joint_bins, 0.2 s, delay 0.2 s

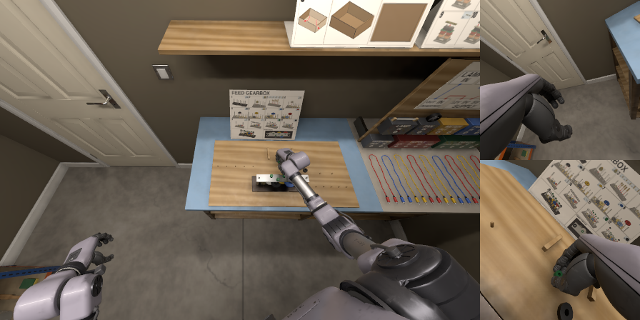R joints 2 21 80 12 -47 16, 485 -448 28, 0 0 -100, 97 -26 0, 8, tips 15 34 124, 21 56 125, 5 57 125, -12 41 58, -27 38 53. L joints -9 36 122 26 -72 19, 441 389 206, 0 0 -100, -100 0 0, 44, tips 15 -18 124, 23 -76 126, 5 -76 125, -13 -76 122, -34 -77 109. Torso joints 797. Base. Head -29 62. Camera 216 -32 871, 41 -23 -88, -49 -87 0

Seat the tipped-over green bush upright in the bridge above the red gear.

130 127 143 129 112 125 0 128 128 128 128 128 128 128 128 128 128 128 128 128 128 128 128 128 128 128 128 128 117 128 128 128 128 128 128 128 128 128 128 128 128 128 128 128 128 128 128 128 128 128
